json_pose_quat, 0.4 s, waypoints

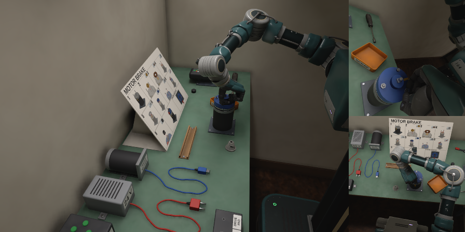R 444 -12 141, 1 0 -100, -74 -68 -1, 3, tips 17 34 107, 18 60 108, 7 43 72, -10 40 64, -22 40 58. Base. Camera 422 813 682, 23 -77 -59, -96 -26 -4
{"arm": {"position": [0.444, -0.012, 0.141], "rotation": [0.002, -0.916, 0.402, -0.003], "gripper": 0.003, "thumb": [0.017, 0.034, 0.107], "index": [0.018, 0.060, 0.108], "middle": [0.007, 0.043, 0.072], "ring": [-0.010, 0.040, 0.064], "little": [-0.022, 0.040, 0.058]}, "base": [0.000, 0.000, 0.000]}

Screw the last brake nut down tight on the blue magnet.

{"arm": {"position": [0.444, -0.013, 0.142], "rotation": [0.001, -0.982, 0.188, -0.003], "gripper": 0.000, "thumb": [0.018, 0.038, 0.104], "index": [0.019, 0.053, 0.105], "middle": [0.006, 0.043, 0.073], "ring": [-0.010, 0.041, 0.065], "little": [-0.022, 0.039, 0.059]}}
